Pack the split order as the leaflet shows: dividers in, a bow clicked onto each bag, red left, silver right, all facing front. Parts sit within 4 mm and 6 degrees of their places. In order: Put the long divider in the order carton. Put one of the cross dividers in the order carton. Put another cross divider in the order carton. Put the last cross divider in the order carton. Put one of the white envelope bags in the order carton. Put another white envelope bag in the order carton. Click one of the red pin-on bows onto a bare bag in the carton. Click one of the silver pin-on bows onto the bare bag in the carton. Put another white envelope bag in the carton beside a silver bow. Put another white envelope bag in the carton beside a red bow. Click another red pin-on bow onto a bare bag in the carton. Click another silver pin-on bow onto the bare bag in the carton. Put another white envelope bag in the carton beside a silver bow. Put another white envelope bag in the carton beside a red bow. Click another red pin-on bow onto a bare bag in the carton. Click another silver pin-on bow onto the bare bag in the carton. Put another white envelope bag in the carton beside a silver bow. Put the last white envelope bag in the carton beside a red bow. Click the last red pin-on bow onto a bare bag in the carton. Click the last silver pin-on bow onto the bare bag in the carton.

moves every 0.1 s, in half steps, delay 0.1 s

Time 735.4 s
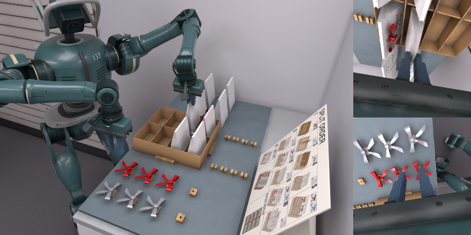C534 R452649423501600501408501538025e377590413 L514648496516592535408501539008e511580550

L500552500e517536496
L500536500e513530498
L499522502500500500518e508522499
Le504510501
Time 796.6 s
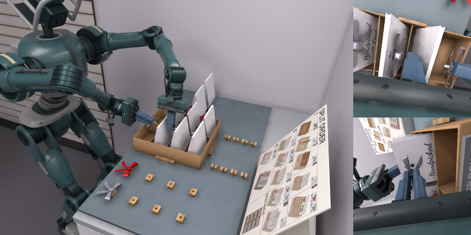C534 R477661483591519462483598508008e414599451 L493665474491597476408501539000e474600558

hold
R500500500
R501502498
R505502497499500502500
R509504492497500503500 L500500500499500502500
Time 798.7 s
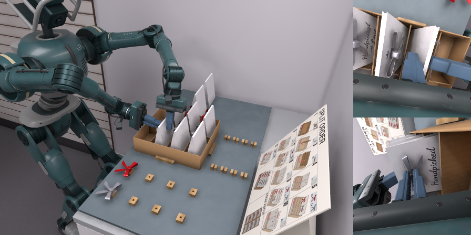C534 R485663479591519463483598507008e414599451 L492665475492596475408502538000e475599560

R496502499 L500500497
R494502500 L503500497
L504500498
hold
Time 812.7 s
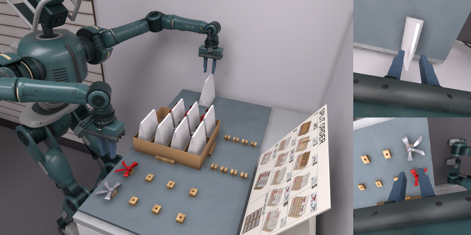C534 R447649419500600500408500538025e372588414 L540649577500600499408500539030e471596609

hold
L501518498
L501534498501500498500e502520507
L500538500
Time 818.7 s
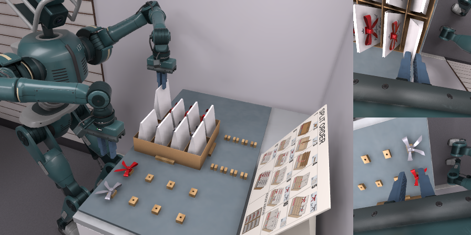C534 R447649419500600500408500538025e372588415 L484639514501600500408501539008e470580589

L499524502
L500530503498502499500
L502544501
L500560500500500500500
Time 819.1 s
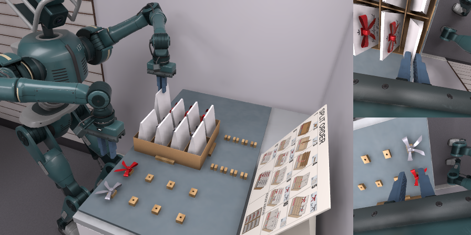C534 R447649419500600500408500538025e372588415 L483645515502600499408502539008e471582589

L500562500
L498550499e507512492
L500534500
L500520500500500500518
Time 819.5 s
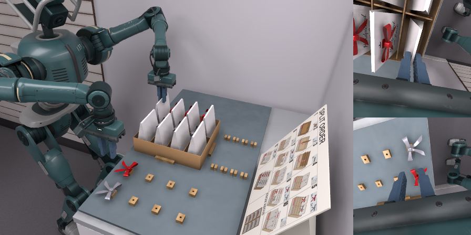C534 R447649419500600500408500538025e372588414 L483657515501600499408501539008e473586588

L500510500
hold
L500500500
hold
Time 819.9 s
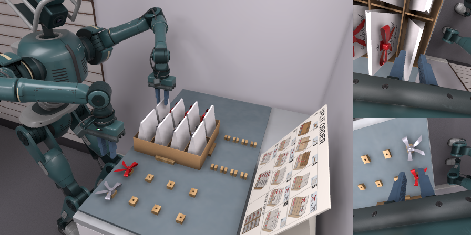C534 R447649419500600500408500538025e372588414 L483659515501600499408501539026e473587588

hold
L500486500
L500470500500500497500
L500456500
L498454499
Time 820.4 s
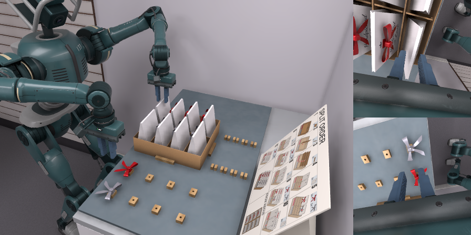C534 R447649419500600500408500538025e372588414 L483655515502600499408502539026e473586588

L500470500
L500490500
hold
hold
hold
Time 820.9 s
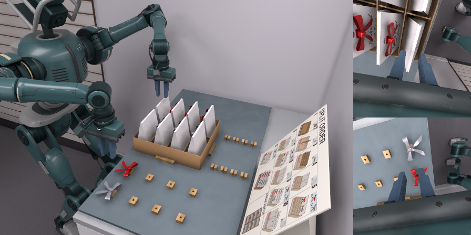C534 R447649419500600500408500538025e372588414 L483649515502600499408503539026e472584589

B499500501
B492496511
B480489528
B469483543
B466482547
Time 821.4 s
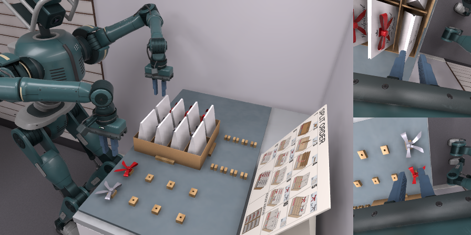C534 R447650423500600500406500533025e372588415 L479650521502600500406502534026e466584593

B473486538
B487493519
hold
hold
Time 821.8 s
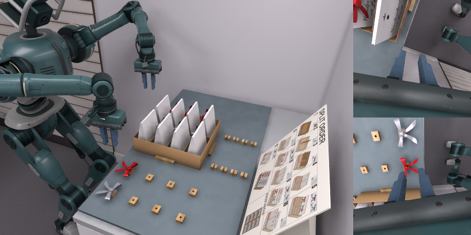C534 R446649432500600500403501525025e373588417 L468649532503600499403503526026e447584604

hold
hold
hold
hold
R503498503 L515500486496504502500
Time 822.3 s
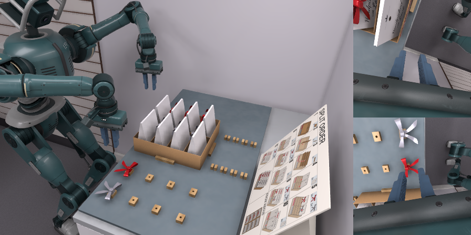C534 R446649432500600500403500525025e373588417 L470650531503600500403503526026e448584604

R508498507500502500500 L530500468489506504500
R515514513500506500500 L557502443479512509500
R521536518501508498500 L577502426472516511474
R527564523501510498500 L578504427472514511500
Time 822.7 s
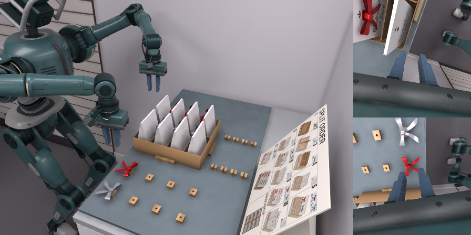C534 R448650433500600500404500527025e374588418 L476649525499600492405502530026e450587600

R531584529500512500500 L564504441477512509500
R528590529500514500500 L540504463485508505500
R525584524500512500500 L517504483
R517568517
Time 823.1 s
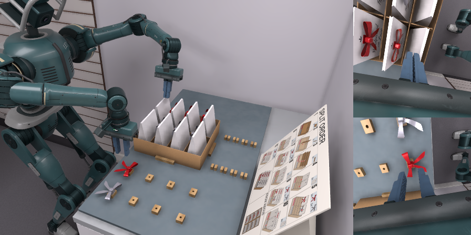C534 R454666439500600501406500535025e382595421 L489650513490597477408500539000e454595590

R511548509498504499500e519516511 L501500498
R505524504
R502508501
hold
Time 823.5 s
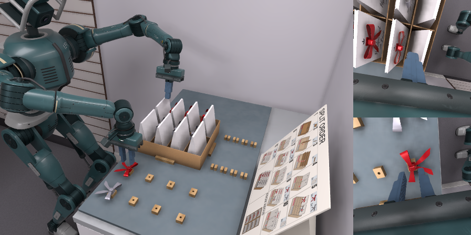C534 R457677441501600500408501539025e387599423 L489650512491597476408501539000e454596589

hold
hold
hold
R500498500
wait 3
R500506500
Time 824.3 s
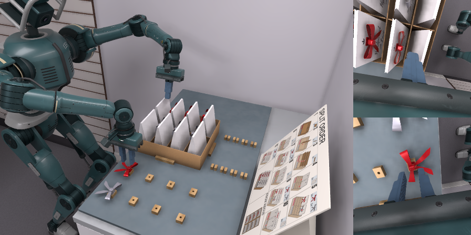C534 R457677441501600500408501539025e387599423 L489650512491597476408501539000e454596589

R500514500
R500522500
R500522500502500501500
R498522499
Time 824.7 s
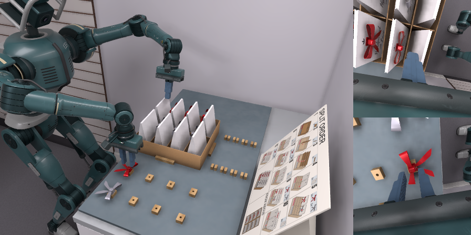C534 R457680441501600500408500539025e387601423 L489650512491597476408501539000e454596589

R499520502
R500522500
R500522500
hold
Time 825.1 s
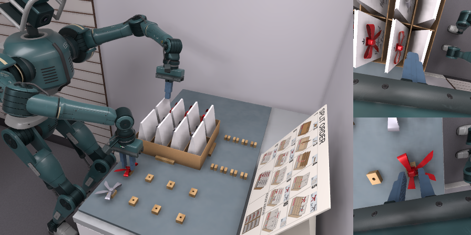C534 R457684441500600501408500539025e388603423 L489650512491597476408501539000e454596589

R500504500
hold
R500500500500500500483
hold
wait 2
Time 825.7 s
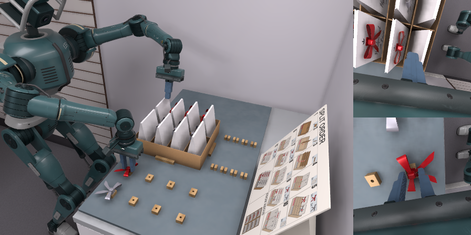C534 R456686441500600501408500539025e388604423 L489650512491597476408501539000e454596589

hold
hold
hold
hold
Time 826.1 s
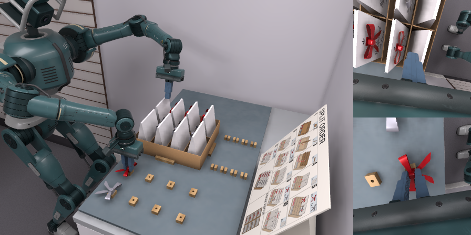C534 R456686441500600501408500539012e388604423 L489650512491597476408501539000e454596589

hold
hold
R500500500500500500496
R500500500500500500504
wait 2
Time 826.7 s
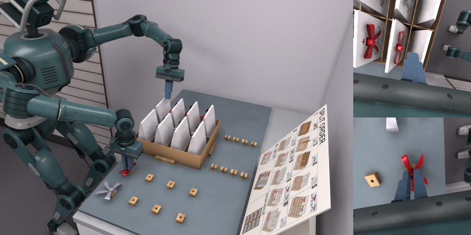C534 R456686441500600501408500539008e388604423 L489650512491597476408501539000e454596589

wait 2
R500494500 L500502500
R500486500498500499500 L500508500
R502466501 L498516499499500502500
R499450507500500497500 L500522500
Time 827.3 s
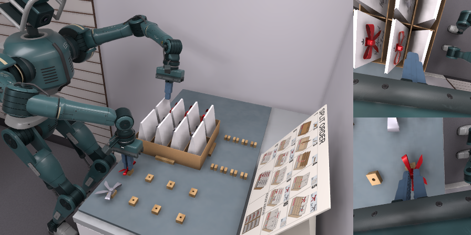C534 R456682441501600500408501539008e388602423 L489652512490597476408500539000e454596589

R493436523498500493500 L499530502
R489434543495500488500 L499536502
R483442569491500479500e479442503 L500538500e501510498
R476454593490500475500 L500538500
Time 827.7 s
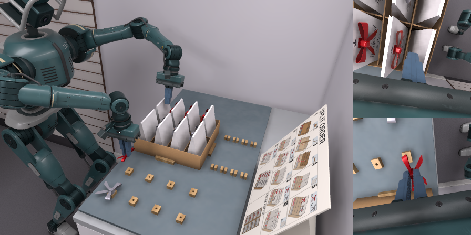C534 R455670448508600497408508539008e384596422 L489658512490596476408500539000e455599589

R471462607488500471500 L500532500
R475468613488500468500 L500524500
R485474613487500463500 L500512500
R499480612484500457500
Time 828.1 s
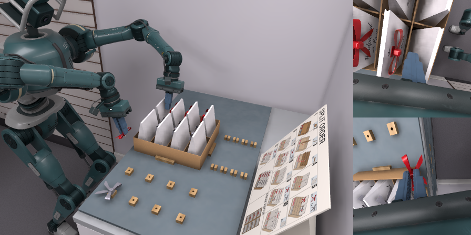C534 R450663470530595488413532536008e383584427 L489664512490596476408500539000e455601589

R520488609479500451500
R540496610476502442500
R552500611475500437500e581506654
R558500613475500431500e576532663
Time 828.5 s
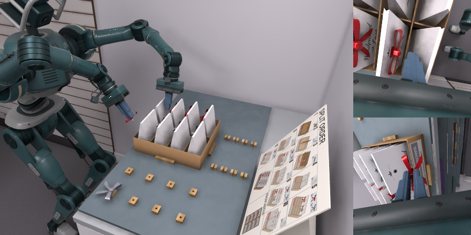C534 R455661493562574474431567528008e395577447 L489664512490596476408500539000e456601589

R558498608475500431500e569574646 L500500500
R555498602475500437500e559606616
R550500580481500449500e540604579
R545502552487500463500e524586549
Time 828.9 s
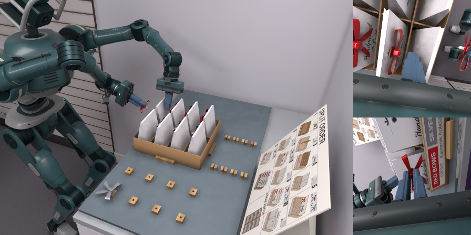C534 R466661516587534464469594513008e409590477 L489664512490596476408500539000e456601589

R537502521493500478500e513558516
R528504501e507534495
R516504493e504518493
hold
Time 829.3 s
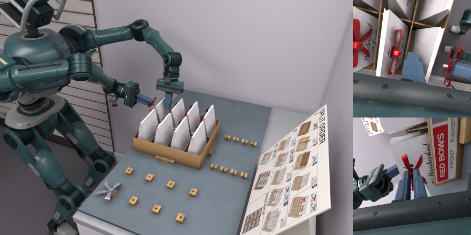C534 R473661520591520463482598509008e413603483 L489664512490596476408500539000e456601589

R501500496498500499500
hold
hold
R505502497500502500500
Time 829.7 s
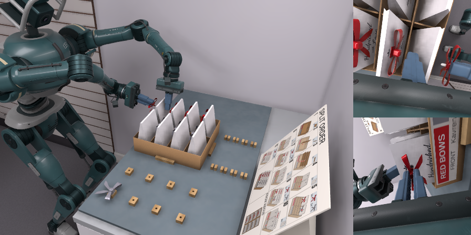C534 R473662520591519463483598508008e413604482 L489664512490596476408500539000e456601589

R512502495502504501500 L502500501
R515504495 L502502501501502498500
R514502493 L500502500
R512504495 L497500500500500500500
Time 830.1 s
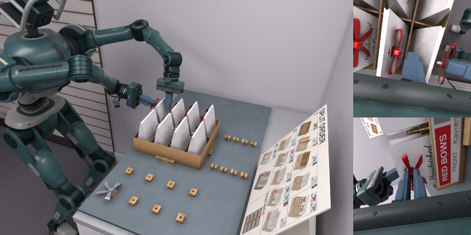C534 R476662519590520462482598509008e413605482 L489665512490597476408501539000e456601589

R515504495 L496498502
R515504495 L496500502
R512502495 L496500502
R511502493 L496500502
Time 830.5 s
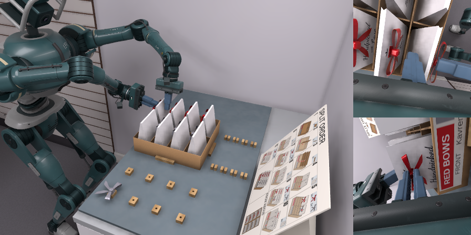C534 R479663518590520462483598509008e413605482 L488665512490597476408501539000e455601590

R510502495 L496500502
R510504495 L496500502
R511504496 L495500503
R512504495500500500500 L492500503
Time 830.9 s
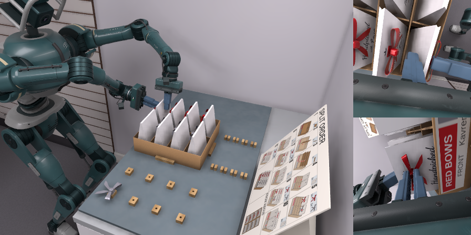C534 R480663517591519462483598509008e413606481 L488665512491597475408501539000e455601590

R515504492 L489500504
hold
hold
R507504495 L493500499
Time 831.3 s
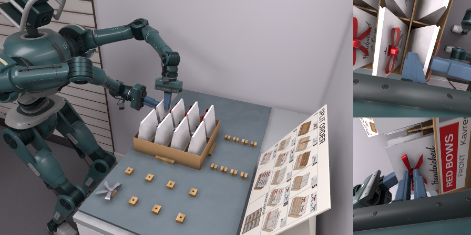C534 R481663517591519463483598509008e413606481 L488665513492596475408503539000e455601591

R501502496 L497500497
R498502499 L501500496
R496500499 L505500497
R496500502
